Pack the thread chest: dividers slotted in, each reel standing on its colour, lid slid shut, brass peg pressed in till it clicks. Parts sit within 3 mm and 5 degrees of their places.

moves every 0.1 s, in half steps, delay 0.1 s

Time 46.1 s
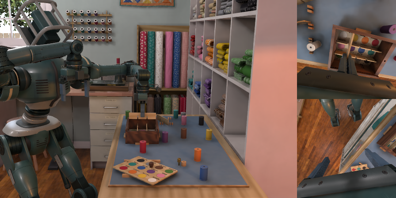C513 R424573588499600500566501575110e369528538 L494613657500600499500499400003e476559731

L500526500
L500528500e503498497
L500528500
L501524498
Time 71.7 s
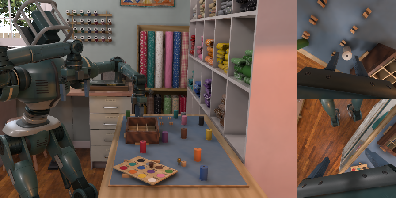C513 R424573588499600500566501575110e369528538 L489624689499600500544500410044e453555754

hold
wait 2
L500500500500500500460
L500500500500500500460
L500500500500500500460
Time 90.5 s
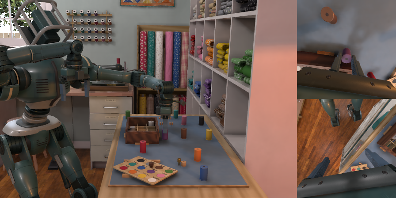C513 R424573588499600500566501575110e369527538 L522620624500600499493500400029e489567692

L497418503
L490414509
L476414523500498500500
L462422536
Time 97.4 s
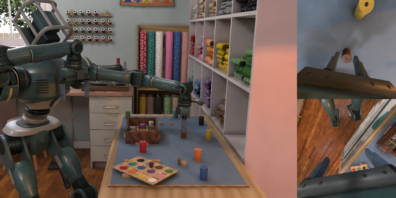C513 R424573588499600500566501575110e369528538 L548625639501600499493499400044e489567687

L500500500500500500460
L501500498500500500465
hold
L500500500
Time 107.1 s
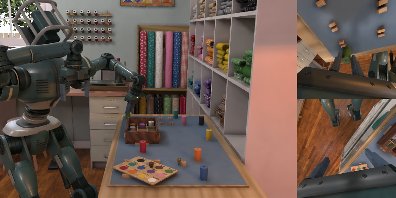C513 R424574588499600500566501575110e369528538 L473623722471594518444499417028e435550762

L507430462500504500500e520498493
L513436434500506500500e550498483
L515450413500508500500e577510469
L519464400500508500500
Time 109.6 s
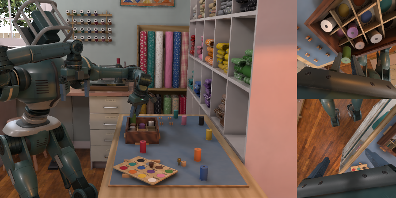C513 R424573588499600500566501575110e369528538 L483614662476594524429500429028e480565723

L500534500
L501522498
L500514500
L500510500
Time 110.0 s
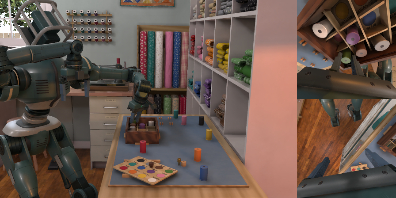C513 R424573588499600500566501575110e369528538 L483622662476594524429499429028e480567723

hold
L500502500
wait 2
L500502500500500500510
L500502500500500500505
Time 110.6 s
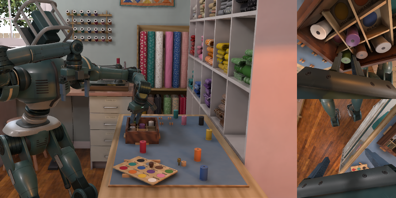C513 R424573588499600500566501575110e369528538 L483623662476594524429499429028e480567723

L500500500
hold
hold
L500500500
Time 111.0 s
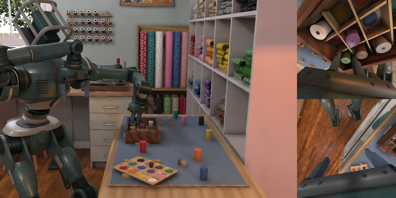C513 R424573588499600500566501575110e369528538 L483623662476594524429499429033e480567723

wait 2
L500484500
L501466498
L501450498
L506442500
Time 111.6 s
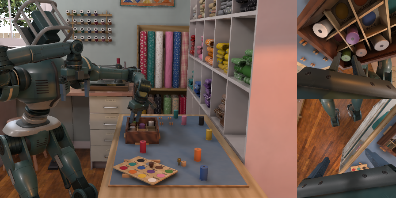C513 R424573588499600500566501575110e369528538 L483620662476594524429500429033e480566723

L535454516496504499500
L565472532491508494500
L585488547490510494500
L594494551490512494500
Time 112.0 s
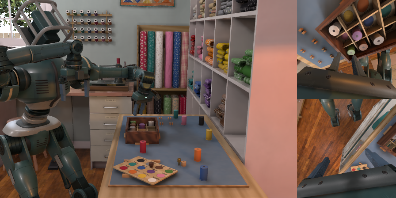C513 R424574588499600500566501575110e369528538 L490611665478595521427499431033e479563726

L596498551488514493500
L598502552488514491500
L598504552489512489500
L597504550489512489500
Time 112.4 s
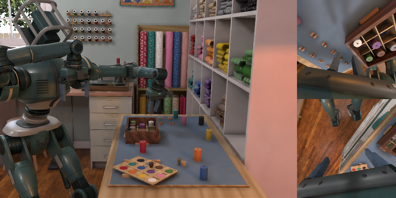C513 R424573588499600500566501575110e369528538 L510610676484598515421496438033e477562730

L598504550489514489500
L598506550490514492500e510494487
L597510550491514490500
L595510549489514489500
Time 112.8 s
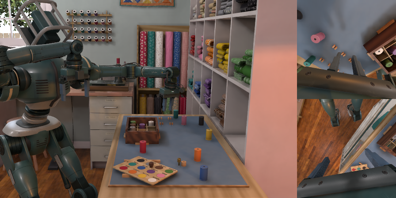C513 R424573588499600500566501575110e369528538 L531611686491599508416496446033e477562729

L588512544491512490500
L576512537493510491500
L557512525495508491500
L537512515
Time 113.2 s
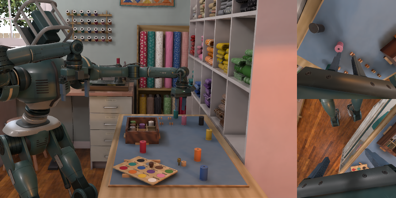C513 R424574588499600500566501575110e369528538 L550613695497600501411498454033e481562723

L519508507499502497500
L507504503501502498500
hold
hold
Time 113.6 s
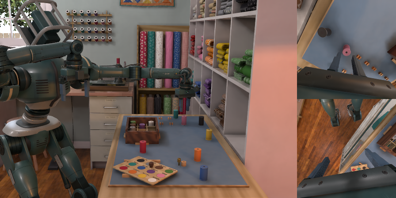C513 R424574588499600500566501575110e369528538 L555615697500600500410500456033e483563719

L499512497500500500511
L499526497
L500532500
L500532500
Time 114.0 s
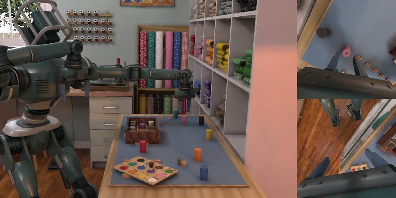C513 R424573588499600500566501575110e369528538 L555617697500600500410500456044e483563719

L500528500
L500524500
L500520500
L500514500
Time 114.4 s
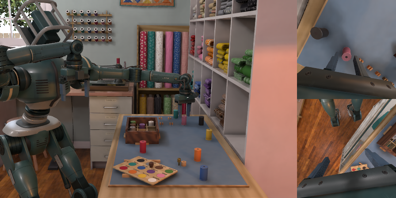C513 R424573588499600500566501575110e369528538 L555623697500600500410500456044e483565719

L500508500
hold
hold
hold
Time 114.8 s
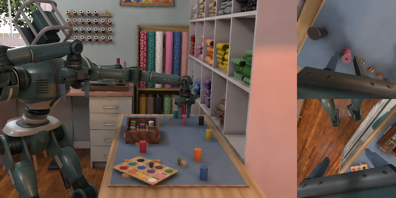C513 R424573588499600500566501575110e369528538 L555625697500600500410500456044e483566719

L500500500500500500460
L500500500500500500460
L500500500500500500460
L500500500500500500467
hold
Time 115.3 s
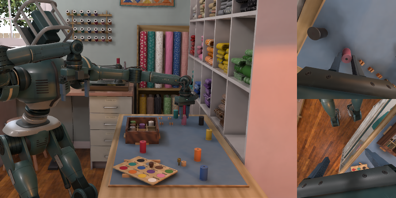C513 R424573588499600500566501575110e369528538 L555625697500600500410500456029e483566719

hold
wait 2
L500478500
L496456499
L482438491500502500500
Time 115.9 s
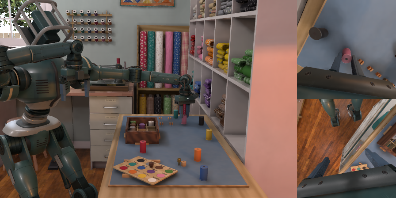C513 R424574588499600500566501575110e369528538 L555622697500600500410500456029e483566719

L466434482500506500500
L446442468500512500500
L428454458499516502500
L419464450499518502500
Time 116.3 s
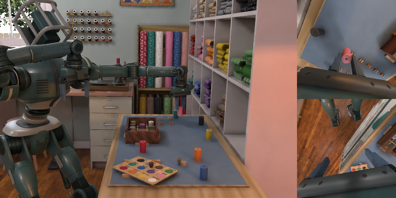C513 R424573588499600500566501575110e369528538 L546610692501600500408501462029e479562726

L415472449499518502500
L413480448499518502500
L413484448499520502500
L411486447499520502500
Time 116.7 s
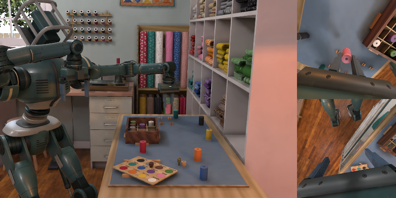C513 R424574588499600500566501575110e369528538 L528604682501600500403501475029e474560734

L410490445499520502500
L410494445499518502500
L414498446499518502500
L421500451499518502500
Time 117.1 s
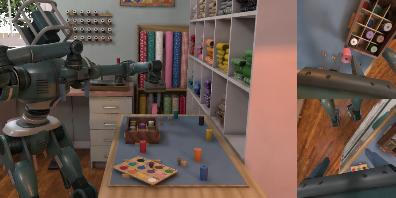C513 R424574588499600500566501575110e369528538 L508602671501600500401501489029e472559737

L431504457499516502500
L448508468499510502500
L465510480499506502500
L484506491
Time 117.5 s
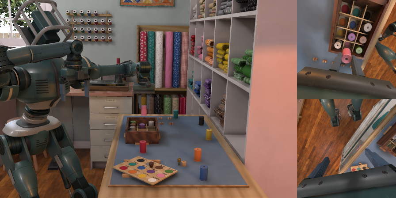C513 R424574588499600500566501575110e369528538 L495603664500600500400500498029e473560736

L494502498500502500500
hold
hold
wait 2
L502516501
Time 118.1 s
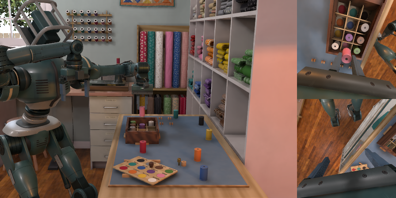C513 R424573588499600500566501575110e369528538 L494604663500600500400500500029e473560735

L502534501502500501500
L500548500
L500552500
L500552500
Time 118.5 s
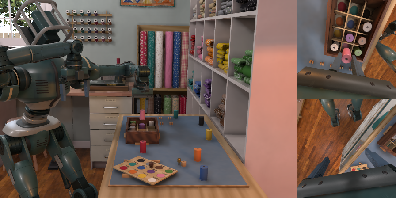C513 R424573588499600500566501575110e369528538 L494610663499600501400499500029e473561735

L500550500
L500542500
L500534500
L500522500
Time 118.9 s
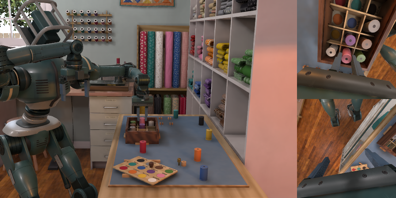C513 R424573588499600500566501575110e369528538 L494620663499600501400499500029e473562736

L500516500
L500508500
L500504500
hold
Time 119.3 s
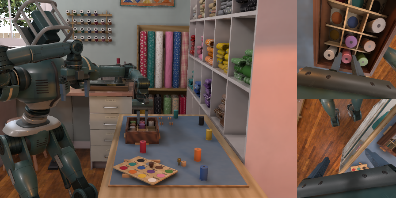C513 R424573588499600500566501575110e369528538 L494624663499600500400499500029e473563736

hold
L500500500500500500510
L500500500500500500507
hold
hold
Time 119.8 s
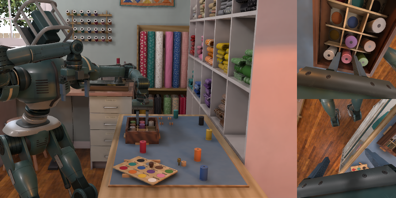C513 R424573588499600500566501575110e369528538 L494624663499600500400499500036e473563736

hold
hold
L500482500
L501460498
L501440498
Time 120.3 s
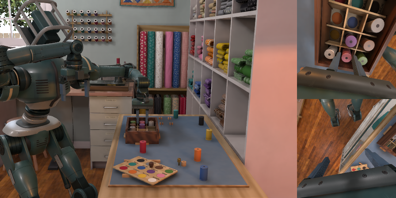C513 R424574588499600500566501575110e369528538 L494622663499600500400499500036e473563736

L505434504
L521450528
L539472552
L553488571500502500500
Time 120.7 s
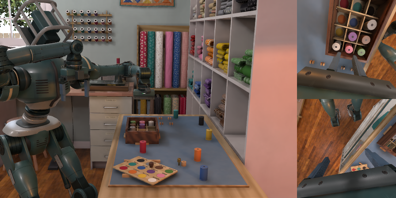C513 R424574588499600500566501575110e369528538 L497610667500600500400500500036e472561737

L559496580500504500500
L560500582
L559502584500502500500
L559502584500502500500
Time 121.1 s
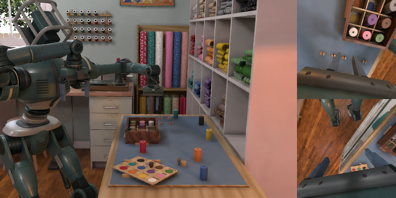C513 R424573588499600500566501575110e369528538 L510609683499600500400499501036e466558744

L560504582500504500500
L562504583
L560506582501502498500
L560506582501502498500
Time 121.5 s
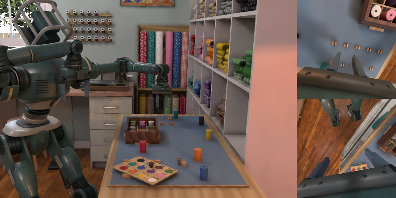C513 R424573588499600500566501575110e369528538 L523610701499600500400499503036e463556746

L560508582
L560510582500504500500
L559510580
L553512573501502498500
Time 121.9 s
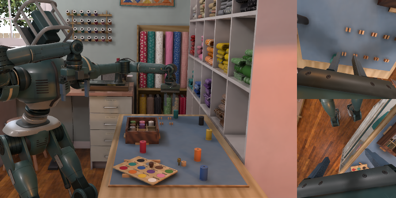C513 R424573588499600500566501575110e369528538 L536612718499600499400499506036e465557745

L544514561501502498500
L534512544
Re498500499 L523512529e516502481
L512508513
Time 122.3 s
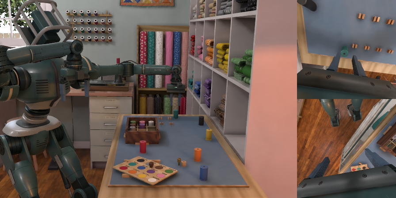C513 R424573588499600500566501575110e369528538 L545615730499600499400499507036e470560739

hold
hold
hold
L500510500500500500508
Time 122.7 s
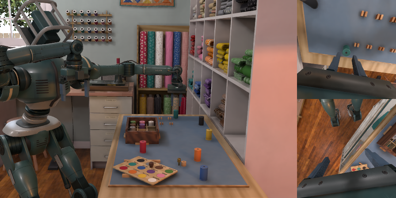C513 R424573588499600500566501575110e369528538 L546615731500600500400500507036e471560738

L502522501
L502532501
L500532500
L498528499
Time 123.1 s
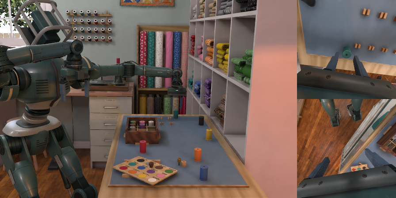C513 R424573588499600500566501575110e369528538 L546620731500600500400500507044e471561738

L500524500
L500520500
L500516500
L500508500
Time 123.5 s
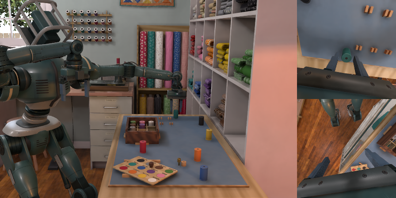C513 R424574588499600500566501575110e369528538 L546625731499600499400499507044e472561737

hold
hold
L500500500500500500460
L500500500500500500460
L500500500500500500460
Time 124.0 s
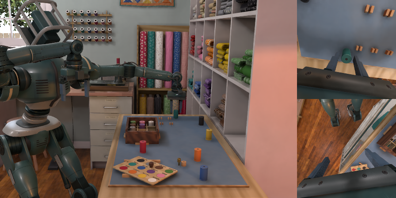C513 R424573588499600500566501575110e369528538 L546626731500600499400500507039e472562737

L500500500500500500466
hold
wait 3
L500478500
L497456497
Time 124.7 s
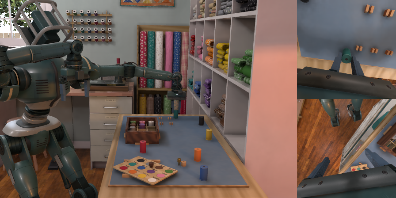C513 R424573588499600500566501575110e369528538 L546626731500600499400500507028e472562737

L489442480
L479442457
L469450433
L462462418500498500500
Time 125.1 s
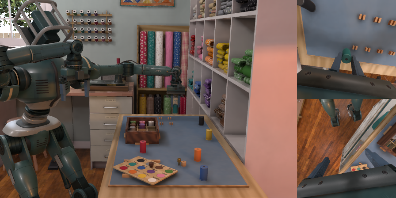C513 R424573588499600500566501575110e369528538 L544615726500600500400500507028e469559740

L459472410
L457476407
L457480407499498502500
L456484407
